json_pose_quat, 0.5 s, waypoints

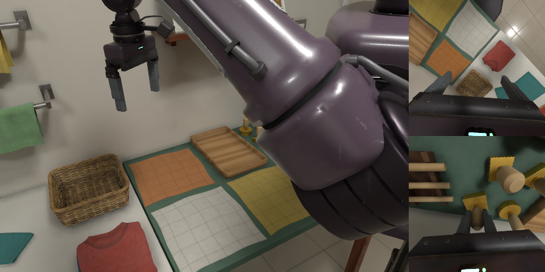R 405 -693 51, 33 -9 -94, 27 96 0, 24. L 512 -17 406, 0 0 -100, 0 100 0, 110. Base. Camera 102 451 648, 40 -76 -51, -89 -45 -4
{"right": {"position": [0.405, -0.693, 0.051], "rotation": [0.170, 0.135, 0.976, -0.024], "gripper": 0.024}, "left": {"position": [0.512, -0.017, 0.406], "rotation": [0.000, -0.001, -1.000, -0.001], "gripper": 0.110}, "base": [0.000, 0.000, 0.000]}

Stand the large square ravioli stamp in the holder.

{"right": {"position": [0.388, -0.696, 0.102], "rotation": [0.170, 0.145, 0.974, -0.026], "gripper": 0.000}, "left": {"rotation": [0.000, 0.000, -1.000, 0.000]}}
